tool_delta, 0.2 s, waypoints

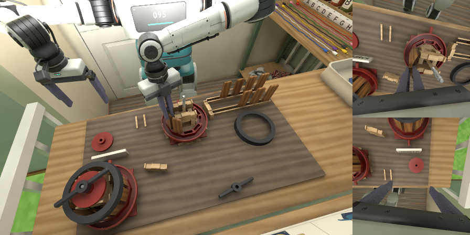R -358 445 370, 0 100 0, -100 0 -8, 128. L -56 499 336, 10 98 -17, 85 0 52, 10. Base. Camera 664, -4 84 54, 100 5 0

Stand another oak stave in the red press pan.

R500500500 L500500502500500500513 B500500500
